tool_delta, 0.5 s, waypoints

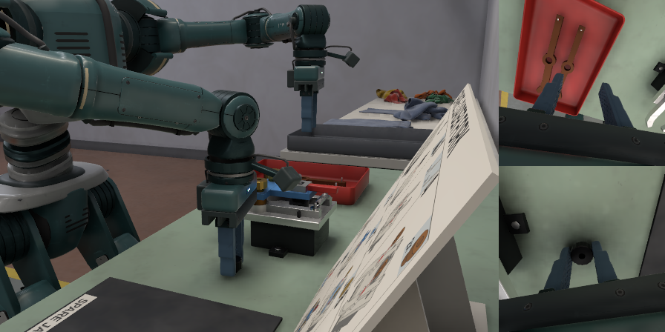R -29 282 589, -1 100 1, -25 1 -97, 29. L 124 142 944, 0 100 0, -28 0 -96, 51. Base. Camera 294, 0 24 97, 100 2 0

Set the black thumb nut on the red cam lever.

R500499461500501497490 L500500500 B500500500
